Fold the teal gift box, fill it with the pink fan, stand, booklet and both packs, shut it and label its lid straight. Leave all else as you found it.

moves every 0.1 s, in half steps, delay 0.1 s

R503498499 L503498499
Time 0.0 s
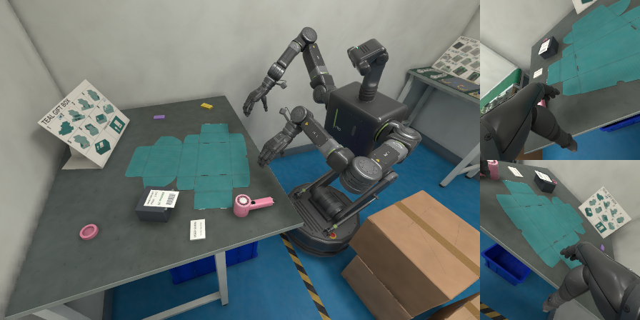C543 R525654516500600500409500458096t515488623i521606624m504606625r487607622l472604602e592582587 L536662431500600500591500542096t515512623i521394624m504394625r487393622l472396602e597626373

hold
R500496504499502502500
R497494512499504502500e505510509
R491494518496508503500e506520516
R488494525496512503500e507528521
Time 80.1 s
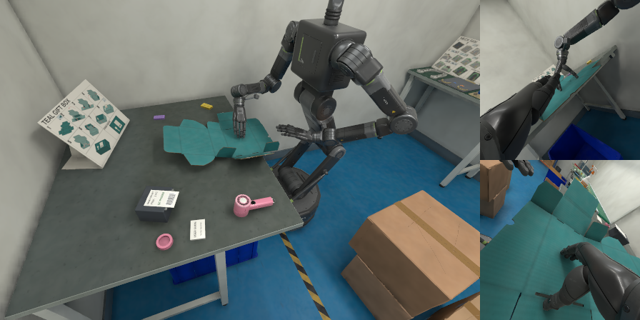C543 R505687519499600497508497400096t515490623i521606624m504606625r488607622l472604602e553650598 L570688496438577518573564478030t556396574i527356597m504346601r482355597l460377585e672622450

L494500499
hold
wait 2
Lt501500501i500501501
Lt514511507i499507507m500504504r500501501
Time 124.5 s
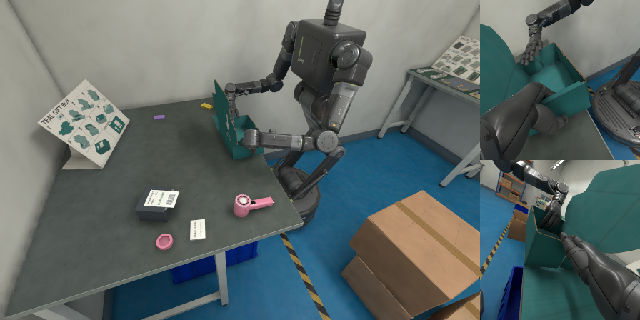C543 R494685533513589457487458410029t555604573i527643597m505654602r484649591l450622583e558650602 L518684468519597513534505406007t516465624i521445624m504441624r488439621l472442609e589640436

L504534502
L505536503
R496500498500500500500 L498498499501500498500
Lt499490497
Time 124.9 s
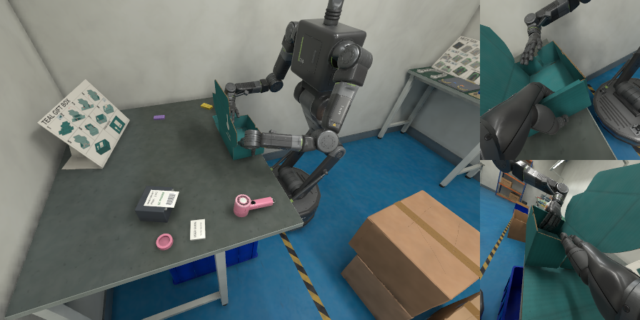C543 R494685533513589457487458410029t555604573i527643597m505654602r484649591l450622583e558650602 L517685468516598511534505406007t517465624i521444624m504441624r488439621l471442609e590641436

Li500505498m500501500
hold
hold
R500504500
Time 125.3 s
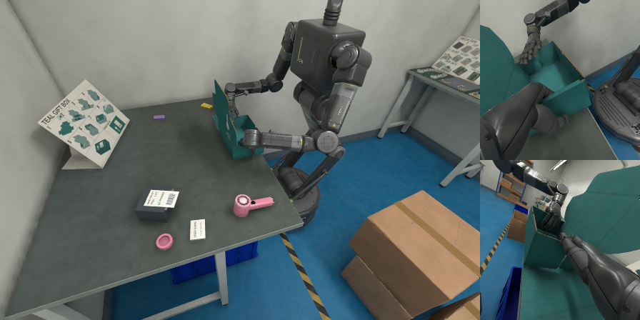C543 R493685533512589456488457410030t556604574i527643597m505654602r484647594l450622583e558650602 L517685467517598511534505406007t517464624i521444625m504441624r488439621l472442609e590641436

R499494497506498501500t500500501 Lt500485494i499508497m500501499r500501500l501501500
R500476496515492510500 Lt501482493i499509497m500502499
R499466488526484519500t501500500
R502468483534474530500l500501499 Li500510497r500501500
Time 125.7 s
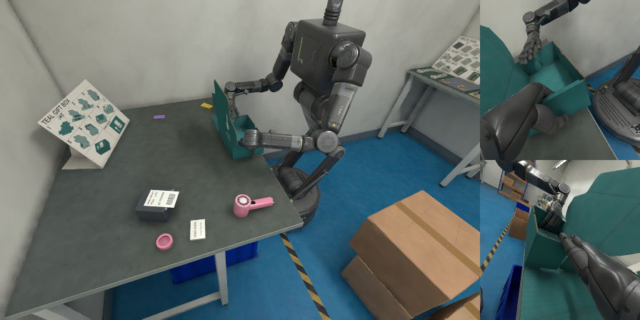C543 R493682533510592463493463407030t556603575i527643597m505654602r482646596l449621584e556649604 L517685467517598512534505406005t517463623i521444625m504442624r488440621l472443609e590641436

R502474481542468538500l499501498 L500498500i500511496
R502476481543468540500l498501498 Lm500502500r500501500
R502484487529480527500 Lr500501500
Rl499500499
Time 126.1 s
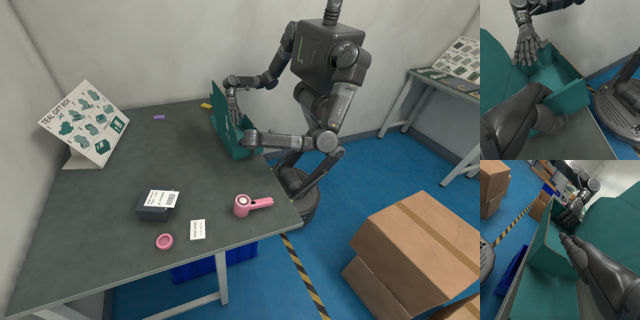C543 R492677530490599489518491402030t557603574i527643597m505654602r482645597l447622582e548646605 L517685468518598512534505406005t517463623i522444625m504443624r488440621l472443609e589640436

hold
R502498501500500500500 L502498501500500500500
R506500501503498504500
R519502498509490513500 L503498499499500502500
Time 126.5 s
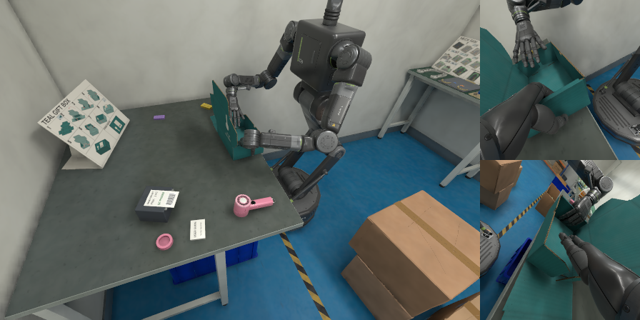C543 R492677530488599492520494402030t557603574i527643597m505654602r482645597l447622581e548646605 L517685467518598511534505406005t517463623i522444625m504443624r488441621l472443609e589640436

R528504498514486518500
R531506500
R531508506 L505498503
R531506510500500500500 L515498505
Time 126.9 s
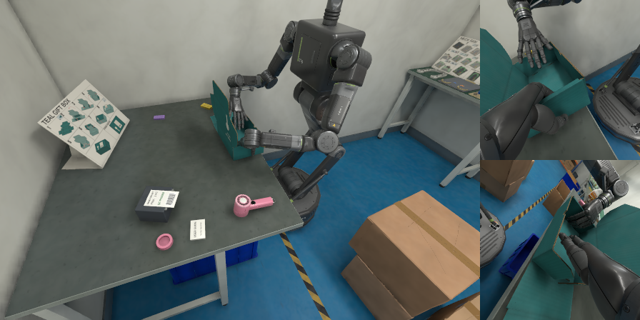C543 R497678530480598497526503404030t557603574i527643597m505654602r482645597l447622581e551647607 L517685467517598511534505406005t517463623i522444625m504443624r488441621l472443609e590641436

R530500512 L524496509
R531498510 L529496509
R525498508 L525498508
L515498505t501483494i498512495m500502499r500501500
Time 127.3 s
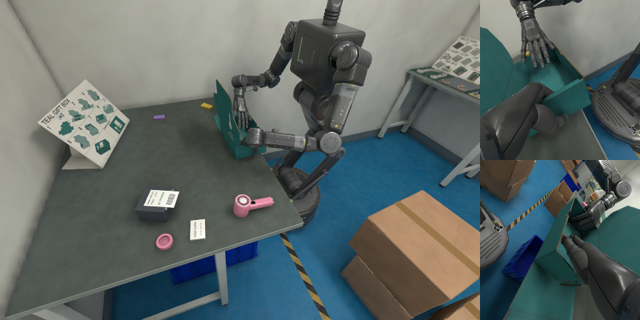C543 R503679533480598497526503404029t556604574i527643597m505654602r482645597l447622581e555647611 L522684469517598511533504406005t517463624i522444625m504443624r488441621l473443609e595642436

R504500502
hold
hold
hold
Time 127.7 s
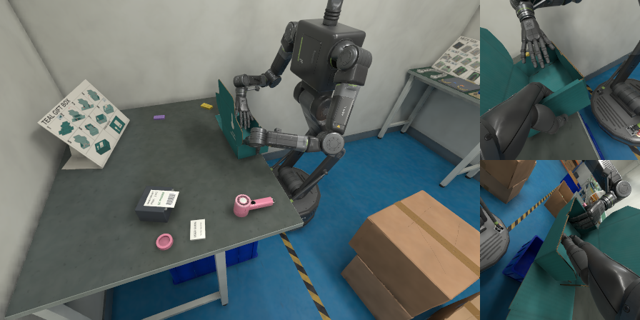C543 R504679533480598497526503404030t556604574i527643597m505654602r482645597l447622581e555647611 L523684469517598511533505406005t517463624i520444625m504443624r488442621l473443609e596642436

hold
R502498501
R503498504 L503498499
hold
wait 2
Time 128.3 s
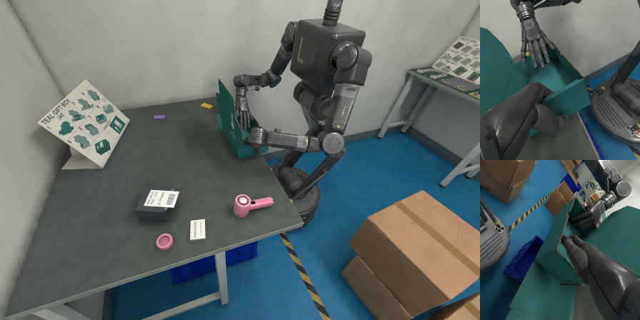C543 R504679533480598497526503404030t556604574i527643597m505654602r482645597l447622581e556647611 L523684469517598511533505406005t517463624i520444625m504443624r488442621l472443609e596642435

R496478498 L500498500499500502500t501490497i500507498m500501500r500501500
R492458503498502499500 L501496503496498503500t500498500i500501500m500501500r500501500
R497456530490512493500e511494519 L500496504496498505500t500501500i500499500m500499500r500499500l500499500
R508470562482522487500e549492546 L502496505496498505500t500501500i500498500m500498500r500497500l500498500
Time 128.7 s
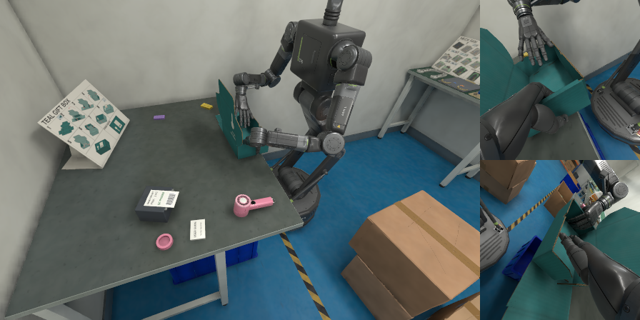C543 R503674534480598496525502403030t557604574i527643597m505654602r482645597l447622581e555646613 L523684469516598509534504406007t517464624i520443625m504443624r488443621l473443609e597642435

R518486586475530483500e582486564 L502496505494500504500t500501500i500498500m500497500r500496500l500497500
R519498598473534483500e593480565 L504496506494500504500t500502500i500497500m500497500r500496500l500497500
R515508603476532480500e588476558 L503496504494498504500t500508499i500492499m500492500r500493500l499490500
R509516602484526483500e571476545 L501498503496498505500t499515499i500487500m500487501r500490500l500489500
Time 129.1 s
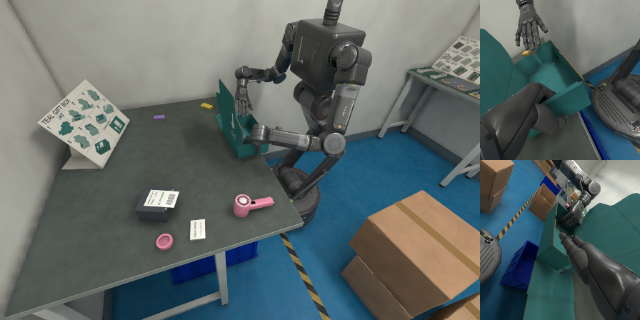C543 R507671551490598482504483402030t557604574i527643597m505654602r482645597l447622581e572642625 L523684470513599506534501406012t517467625i520440625m504439624r488438621l472440609e598642435

R509524597491522487500e563476535 L499498502496500505500t499518500i500483500m500486501r500484500l500485501
R515532594496522489500e565478527 L499498502494500504500t499518501i500482501m500484501r500487501l499481500
R532538582502524492500 L501496503494498504500t499517500i500482500m500483500r500484501l500483500
R549542573504524495500 L501496503494498504500t499517500i500482500m500481500r500483501l501484498
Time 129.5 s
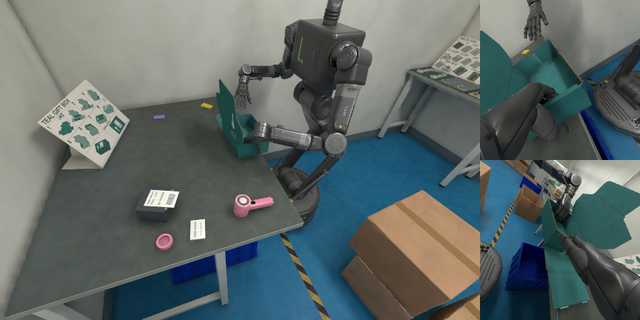C543 R509676570495597477486477404030t557604574i527643597m505654602r482645597l447622581e586638631 L523683471510600501535498406051t516487625i521420626m504421626r488422622l471419610e599642435

R559542566506526496500 L501498503496498505500t500514500i500486500m500485500r500483500l502490497
R563544563508526497500 L501498503496500505500r500489499l501492497
R559552548507522499500 L501498503496500505500l500494498
R551560527504516500500 L499498502494500504500l500497499
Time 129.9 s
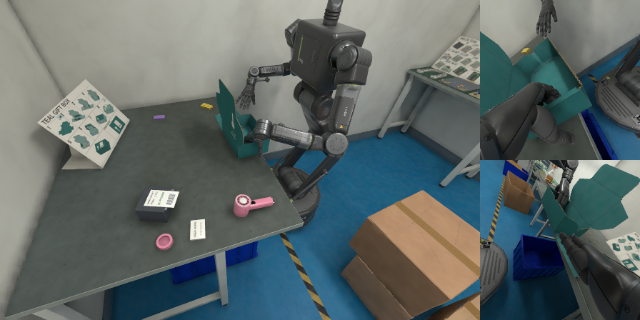C543 R521685584494598482468481407030t557604574i527643597m505654602r482645597l447622581e605632630 L524683472507600498536496407084t515503625i521403626m504404626r488403622l473405607e600643435

R536568495502506501500 L499498502494498504500l500499500
R525572467500496500500e509522462 L499498502495498502500
R516572452497492501500 L497498501496498503500
R514570453497492501500 L497500501496500503500
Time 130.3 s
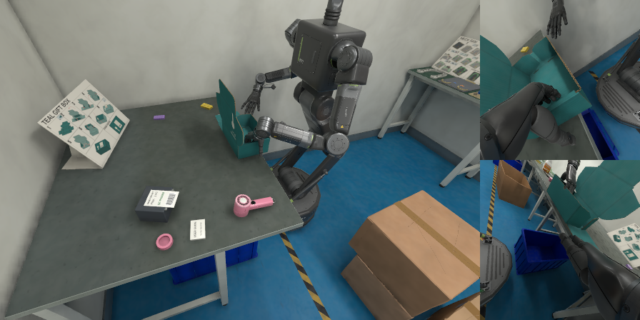C543 R528700582493598482466481408030t557604574i527643597m505654602r482645597l447622581e609636623 L524683472505600494537493407085t515503625i521403626m504404626r488403621l473404606e601643435

R508542470 L499508502496500503500
R502516487 L500518500
L500524500
L500524500
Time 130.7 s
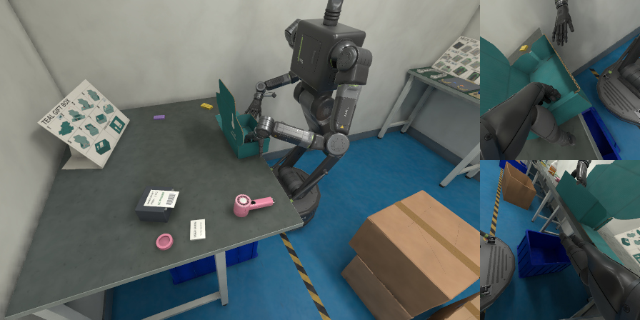C543 R530707577493598481468480407030t557604574i527643597m505654602r482645597l447622581e608638620 L524685472503600492537492408085t515503625i521403626m504404626r488403621l473404607e602643436

L500518500m500499500
hold
Lm500497501
Li501500499
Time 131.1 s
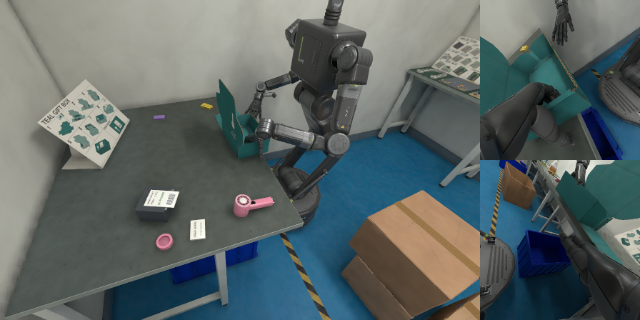C543 R530707577493598481468480407030t557604574i527643597m505654602r482645597l447622581e608638620 L523686473502600494537494407084t515503625i521403626m504405625r488403621l473404607e602643436

Lm499496501
Lm499495501
hold
R496498498 Lm499494502
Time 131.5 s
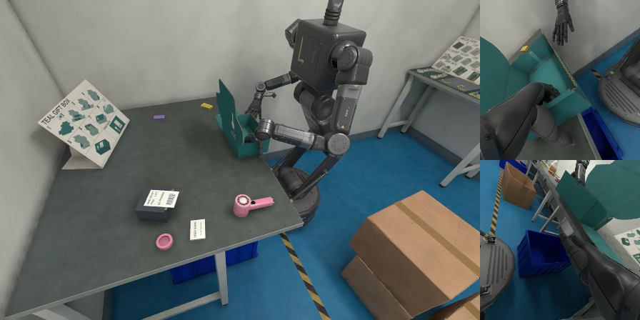C543 R530707577493598481468480407030t557604574i527643597m505654602r482645597l447622581e608638620 L523686473501600494537494407084t515503625i521403625m504405624r488403621l473404607e602643436

hold
Lm499493502
hold
Lm499492502
hold
R481498493 Lm499491502
R450496480
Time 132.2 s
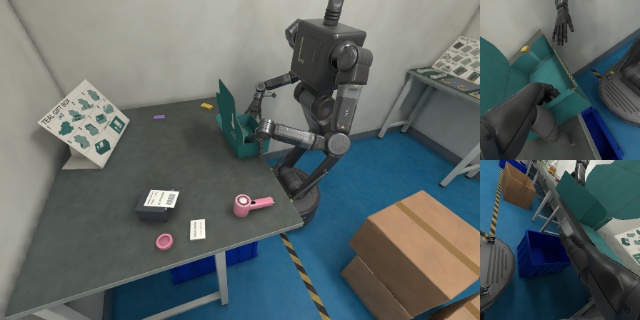C543 R530707577493598481468480407030t557604574i527643597m505654602r482645597l447622581e607638620 L523686472501600494537494407084t515503625i521403625m504405625r488403621l473404607e603643436

R435484478498498499500
R451466487500496500500 Lm499490501
R469450494500494500500
R471442495500494500500l496503496 Lm498489500
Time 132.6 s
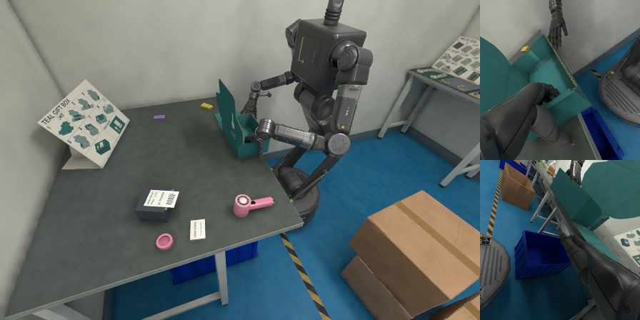C543 R521703574493598481470480407030t557604574i527643597m505654602r482645597l453617588e599640622 L523686473501600494537494407084t515503625i521403625m504405626r488403621l473404607e602643436

R467442491497492501500
R461452484496488500500e460506510 Lm499489500
R467460477494482499500
R474462472496480500500
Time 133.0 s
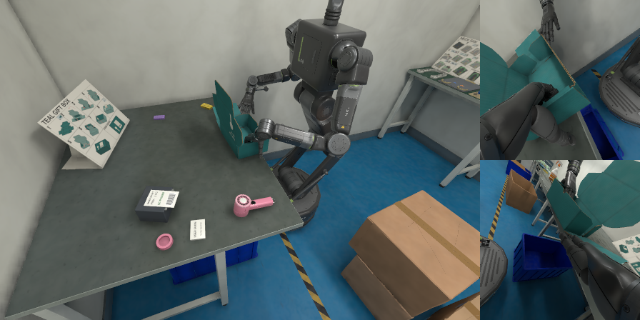C543 R515693572494598479477478405028t557604574i527643597m505650605r483644598l449621583e591641624 L523686472501600494538494407086t515503625i521403625m503402625r488403621l473404607e603643436

R481460466496478500500
R488458461496478500500 Lm501492501
R494464457496476500500
R498470453493476501500 Lm502493501
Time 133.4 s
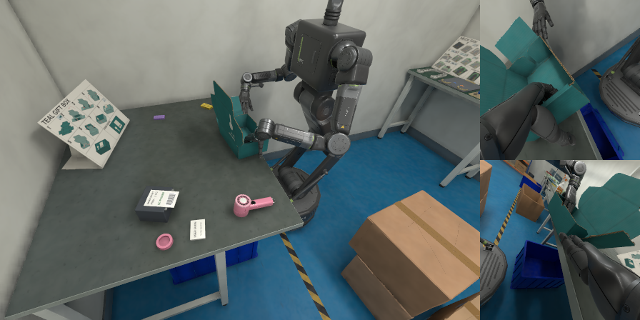C543 R511686566498597476492476403028t557603574i527643597m504649607r482645597l449621583e582642626 L523686472501600494538494408086t515503625i521403625m503402625r488403621l473404607e603643436

R489470468493480501500
R469462500494484499500 Lm502494501
R453450515494488499500
R446442505496492500500
